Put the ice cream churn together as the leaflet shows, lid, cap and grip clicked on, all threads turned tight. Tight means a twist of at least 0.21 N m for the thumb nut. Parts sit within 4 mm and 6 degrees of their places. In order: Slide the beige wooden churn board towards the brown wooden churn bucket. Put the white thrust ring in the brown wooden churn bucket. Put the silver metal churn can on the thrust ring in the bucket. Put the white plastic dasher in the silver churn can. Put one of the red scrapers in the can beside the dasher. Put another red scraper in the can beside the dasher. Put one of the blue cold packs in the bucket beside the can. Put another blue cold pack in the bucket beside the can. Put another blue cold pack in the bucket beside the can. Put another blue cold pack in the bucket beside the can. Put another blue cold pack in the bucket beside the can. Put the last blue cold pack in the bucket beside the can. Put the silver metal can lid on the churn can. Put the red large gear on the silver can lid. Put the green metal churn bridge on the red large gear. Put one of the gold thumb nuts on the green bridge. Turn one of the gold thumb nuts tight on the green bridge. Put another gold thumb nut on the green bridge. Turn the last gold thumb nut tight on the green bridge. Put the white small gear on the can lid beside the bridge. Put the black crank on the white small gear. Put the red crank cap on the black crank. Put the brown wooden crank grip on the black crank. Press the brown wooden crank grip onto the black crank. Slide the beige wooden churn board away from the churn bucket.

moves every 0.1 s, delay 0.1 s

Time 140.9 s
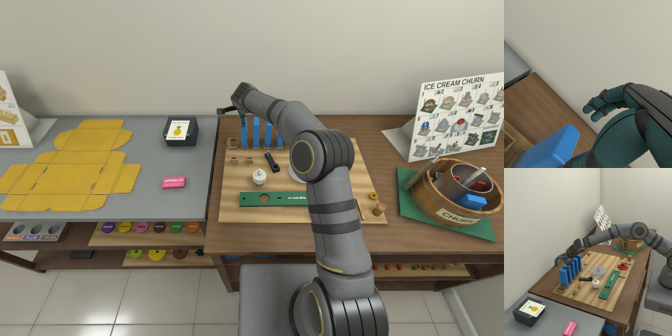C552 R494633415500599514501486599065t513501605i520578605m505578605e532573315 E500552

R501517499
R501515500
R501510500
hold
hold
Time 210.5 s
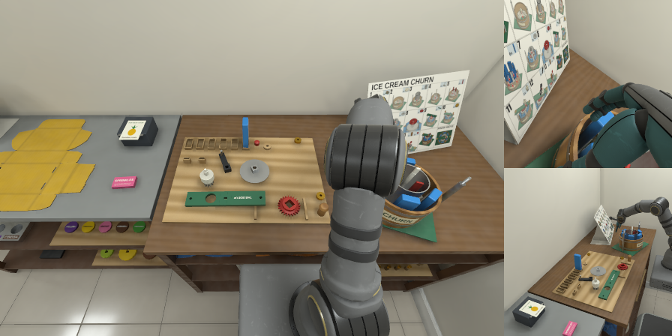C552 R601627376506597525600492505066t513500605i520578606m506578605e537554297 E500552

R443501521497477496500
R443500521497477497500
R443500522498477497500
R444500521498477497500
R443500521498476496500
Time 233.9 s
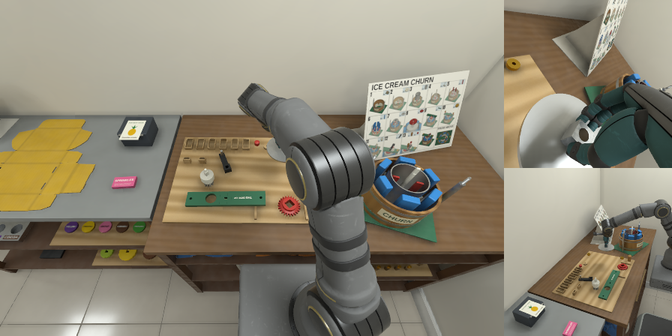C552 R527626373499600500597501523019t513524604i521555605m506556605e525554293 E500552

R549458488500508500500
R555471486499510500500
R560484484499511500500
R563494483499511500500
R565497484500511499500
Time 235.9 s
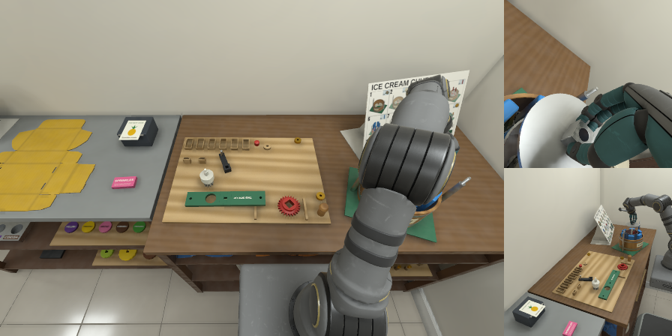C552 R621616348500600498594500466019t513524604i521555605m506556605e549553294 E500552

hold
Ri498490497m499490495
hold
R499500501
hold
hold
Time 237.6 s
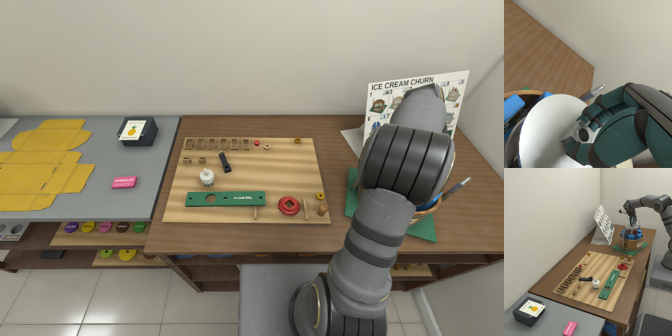C552 R621620349500600499595500469019t513524604i520555605m505555604e549553294 E500552

R500506500
R500506500
R500506500
R500506500
R500506500
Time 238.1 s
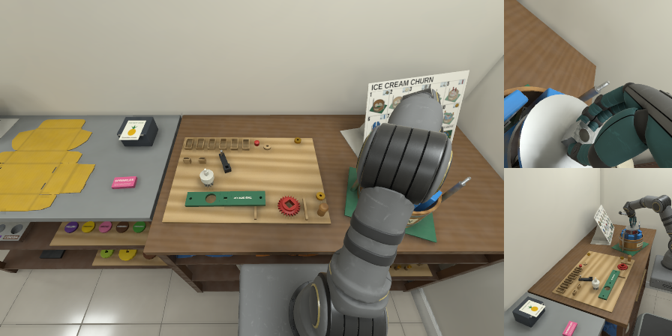C552 R621623349500600499595500469019t512524604i520555605m505555604e549554295 E500552

R500506500
R500506500
R500506500
R500506500
R500506500
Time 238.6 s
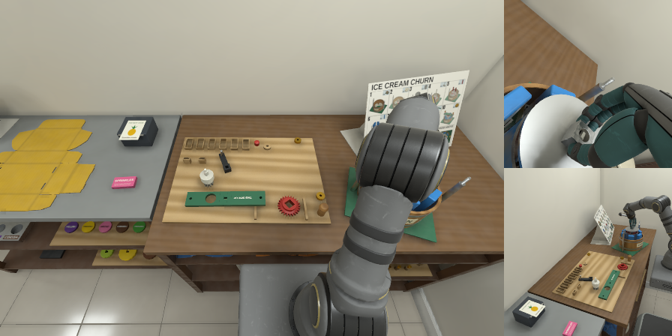C552 R621626348500600499595500469019t512524604i520555605m505555604e549554296 E500552

R500506500
R500506500
R500506501
R500506501
R500506500
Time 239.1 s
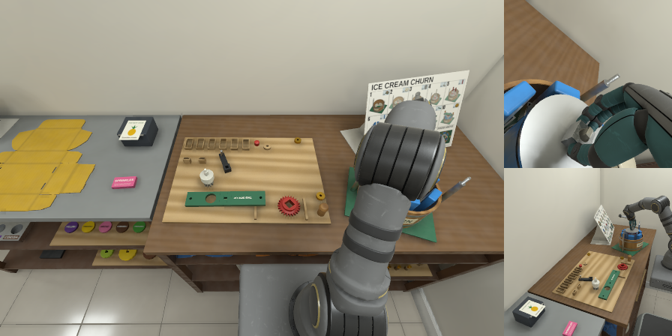C552 R621629349500600499595500469019t512524604i520555605m505555604e549555297 E500552

R501506500
R501506500
R500504500
hold
R500499500t503519494
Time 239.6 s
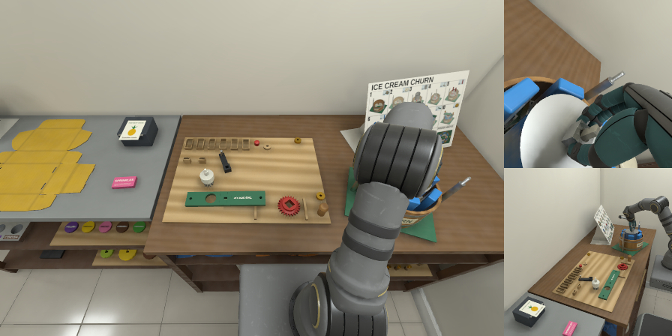C552 R621631349500600499595499469019t512524604i520555605m505555604e549555298 E500552

hold
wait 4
R500502500
R500504500t503527489i498487495m499487494
R500506500t503528488i498486495m499486494
R500508500t504529487i498485495m499485494
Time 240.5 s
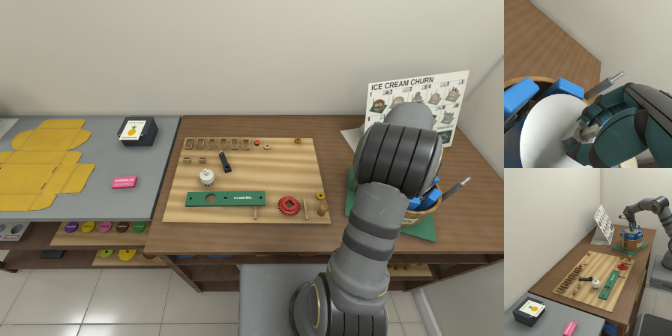C552 R621631349500600500595500469018t513524604i520555605m505555604e549555298 E500552

R500510500
R500511500
R500511501
Rt504529487m500486495
hold
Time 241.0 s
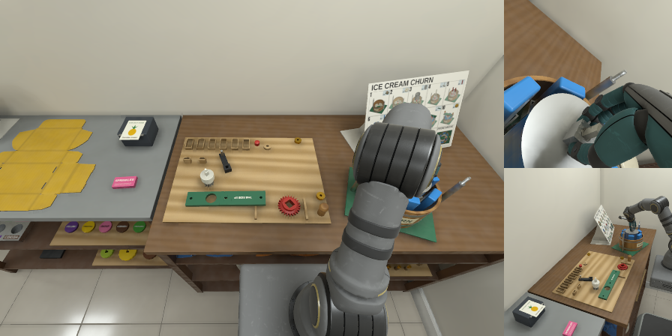C552 R621632349501600500595499469018t513525604i519555605m504555604e549556299 E500552

hold
R500504500t503523492i499488497m500489496
R500497500t501508498i500496499m500496499
R500489500t500499500i500501500m500501500
R499482499t500499500
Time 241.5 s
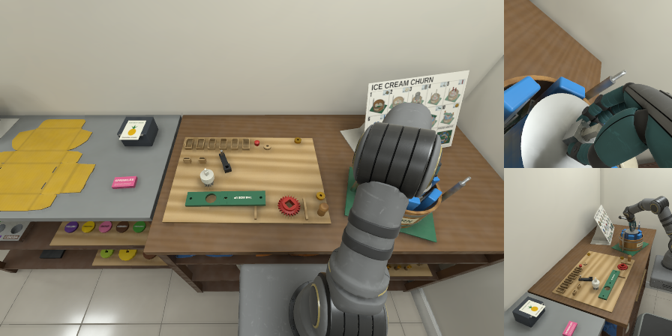C552 R621632349501600500595499469019t513524604i520556605m504556605e549556298 E500552

R490476489t500499500i500502500m500502500
R479477477t500499500i500502500m500502500
R466485466t500493500i500506500m500506500
R458494462500499501500t500488500i500512500m501511500
R449505469500497501500t500483500i500516500m501516500
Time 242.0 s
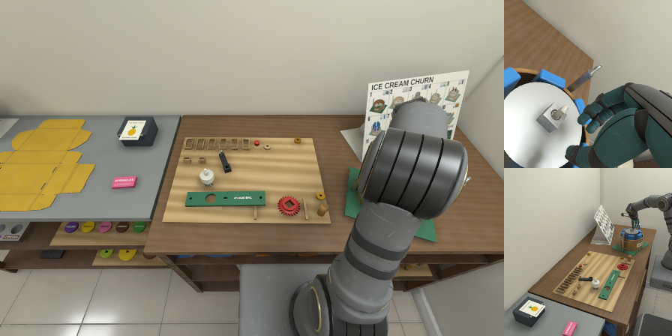C552 R613623341501600500595499469029t512519604i520561605m504561605e546550288 E500552

R444512480500496501500t500485500i500514500m501514500
R440518493499494500500i500508500
R439522502499493500500
R439524507499493501500
R439524509499493501500
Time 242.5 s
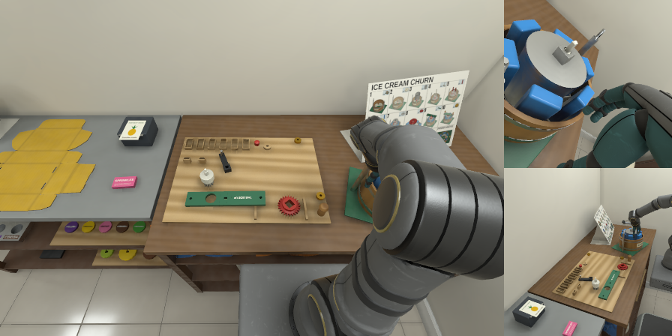C552 R591628334501600500597500476061t512503604i520576605m505576605e543545273 E500552

R440523509500493501500
R440523509500492501500
R440523509500492501500
R440523509500492501500
R440523509500492501500
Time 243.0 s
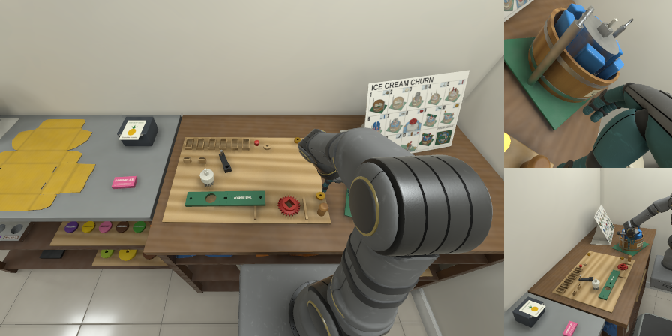C552 R562640338500600500599500488062t512502604i520576605m505577605e539545276 E500552

R440523509500492501500
R440523509500492501500
R444524508500493501500
R461523506
R480521503
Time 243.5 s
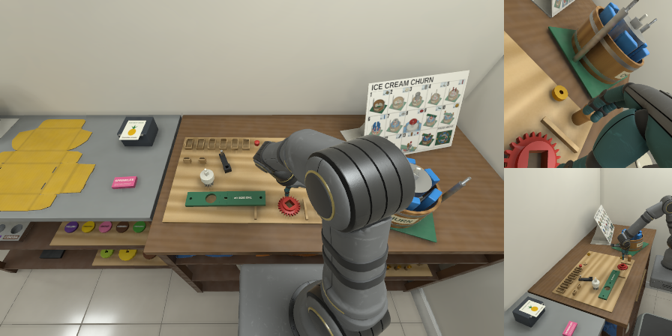C552 R536650342500600500600500500062t512502604i520576605m505577605e529549284 E500552

R494514501500499501500
hold
hold
hold
hold
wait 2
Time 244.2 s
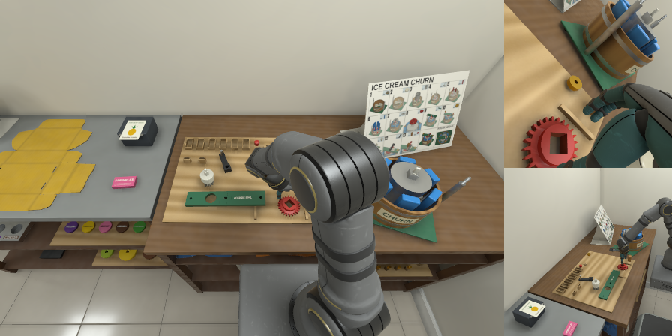C552 R533655342499600500600501501062t512502604i520576605m505577605e526551288 E500552

R502500500
hold
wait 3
R501508501500500499500
R501516501
R501522502500501499500
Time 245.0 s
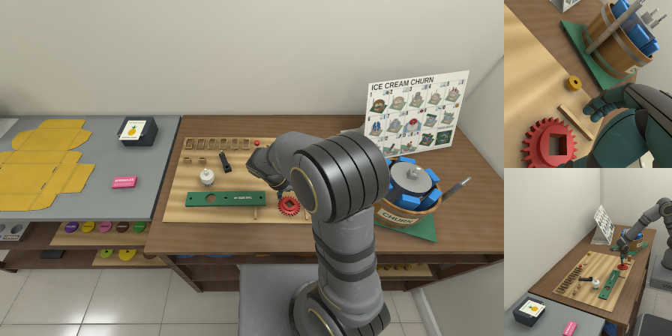C552 R533655342499600500600501501062t512502604i520576605m505577605e526551288 E500552

R501521501
R501520501
R501518500
R501512500
R501506500
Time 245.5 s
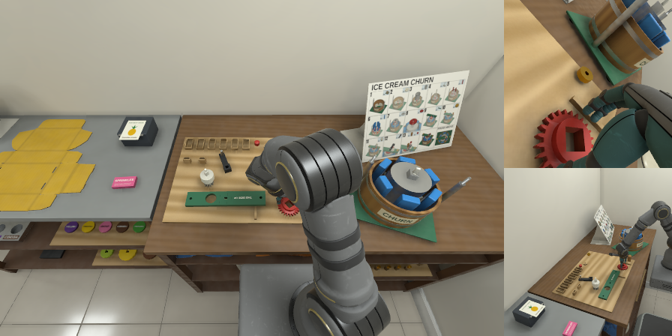C552 R533664343500600500600500500062t512502604i520576605m505577605e522556294 E500552

hold
hold
hold
Rt500507500i500494500m500494500
Rt500513500i500489500m500489500
Ri500488500m500488500
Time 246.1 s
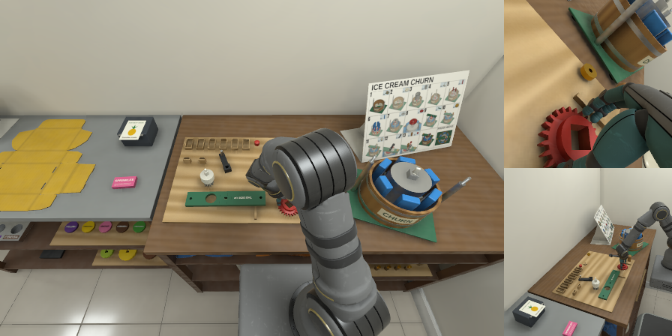C552 R534666342500600500600500500056t513505604i520573605m505574605e521556295 E500552

Rt500504500i500499500m500499500
Rt501509500i500498500m500498500
Rt501517498i499494500m500495499
Rt501519497i499491499m500492498
Rt501519496i499488498m500489498
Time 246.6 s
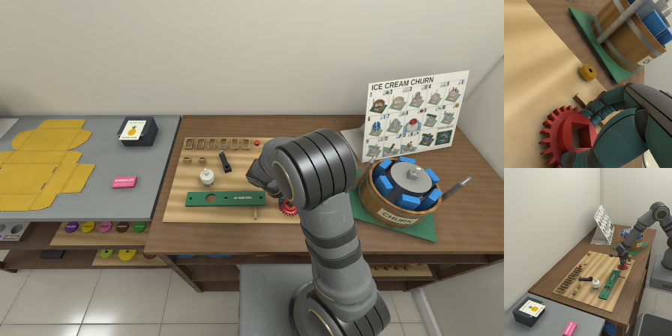C552 R534666342500600500600500500042t513514605i520568606m505568605e521556295 E500552

R500497500
R500492500
R500487500
R501484500
R501487500
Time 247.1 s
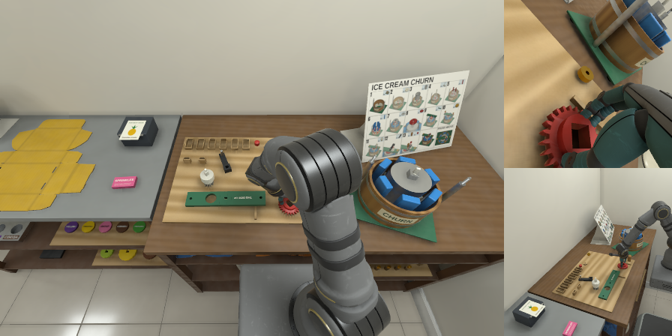C552 R533663342500600500600500500041t512513605i520567605m505567605e522555294 E500552

R501492501
hold
hold
R501499500
hold
R503494500
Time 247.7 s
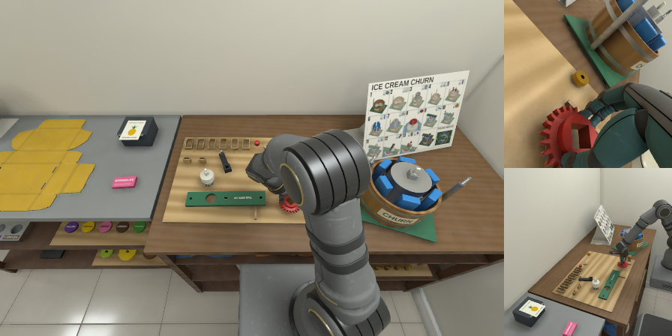C552 R533660342500600500600500500041t512513605i520567605m505567605e523554292 E500552

R508485501500502500500
R516471502500505500500
R524456502500508500500
R530446502500509500500
R533442502499510500500
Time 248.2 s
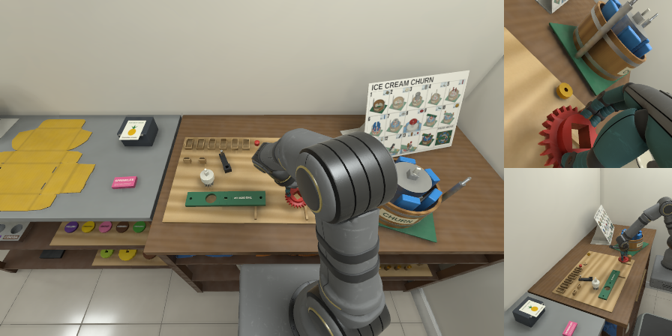C552 R539650343500600500600500494041t512513605i520567605m505567605e527551287 E500552

R533441502499510500500
R532441503499510500500
R533442503500510500500
R536444503500511500500
R543452503499513500500
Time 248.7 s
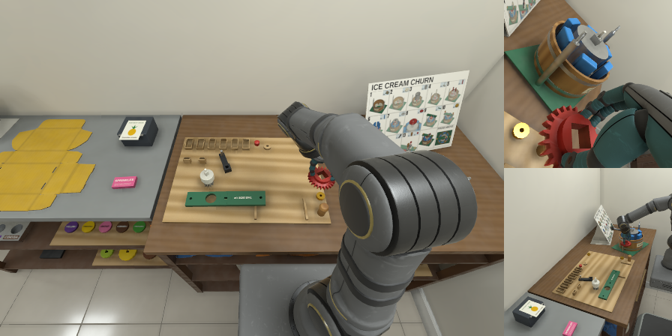C552 R553624344499600500598501479041t512513605i520567605m505567605e536546277 E500552

R551464504499516500500
R559478505499518500500
R564489505499520499500
R567496505499521499500
R568500505500521499500
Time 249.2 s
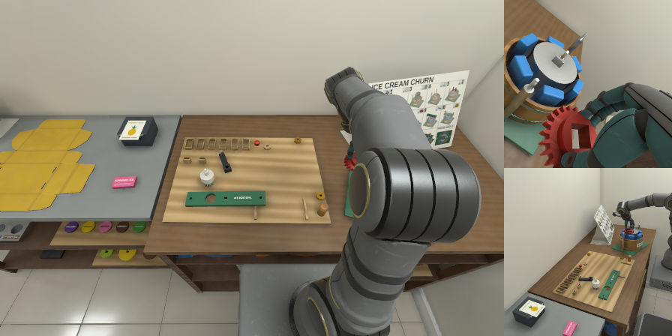C552 R577611346499600498589500455041t512513605i520567605m505567605e539546279 E500552

R568503505500521500500
R567506505500520500500
R567509505500520500500
R566511505500520499500
R559513504500518499500
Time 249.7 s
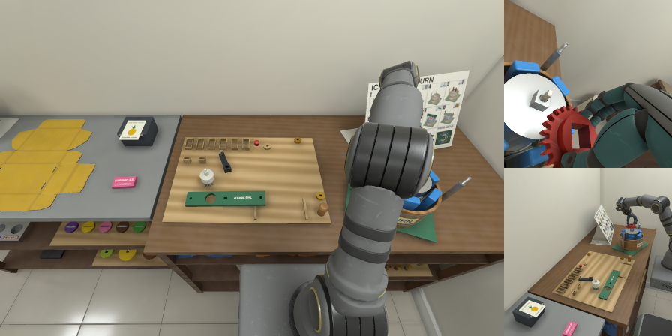C552 R606613348498600498571500429041t512513605i520567605m505567605e545554297 E500552

R545513503500514499500
R528510502501509500500
R513506501
hold
hold
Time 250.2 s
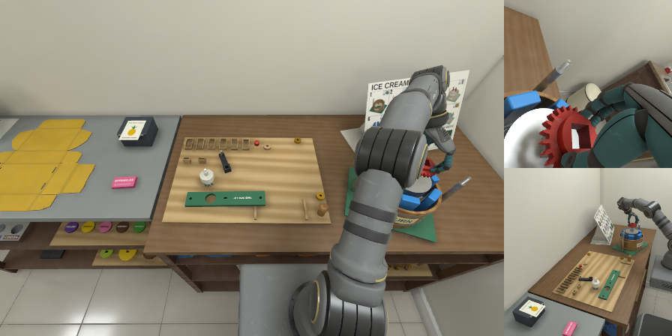C552 R621618349498600499558500418041t512513605i520567605m505567605e556566308 E500552

hold
Rt502520496i499490499
hold
hold
R499499500
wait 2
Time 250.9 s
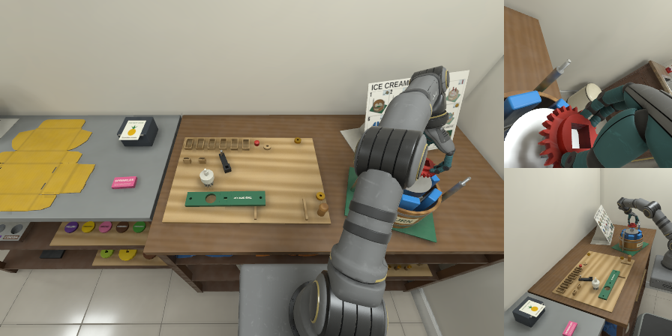C552 R621618349498600499558500418041t513513605i520567605m505567605e556566308 E500552

hold
R499504502496500498500
R499509504492500495500
R498514506488500494500
R498514506489500494500
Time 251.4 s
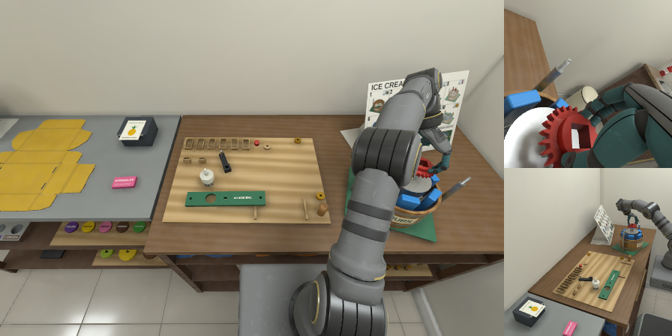C552 R621619349500600495558496418041t513513605i520567605m505567605e555567309 E500552

R498510504492500496500
hold
hold
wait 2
R500501499
R500503499500501500500
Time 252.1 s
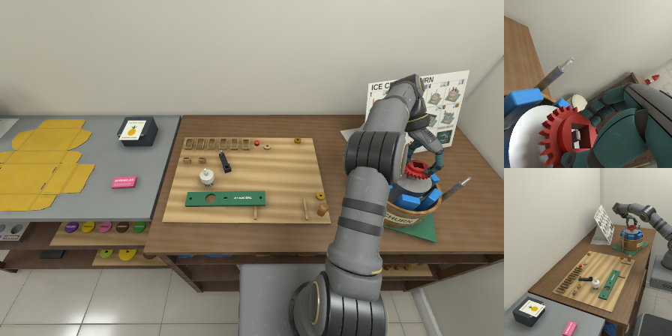C552 R620623350506599484557484420041t513513605i520567605m505567605e555572314 E500552

R500504499
R501504500
R501503499
R501502498
R502501497
